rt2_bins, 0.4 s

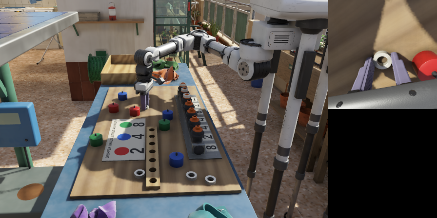R 699 -30 27, 0 0 -100, 23 97 0, 31. Base. Camera 576 1125 548, 3 -91 -42, -100 -3 0

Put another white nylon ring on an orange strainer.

0 121 132 139 128 128 128 197 128 128 128
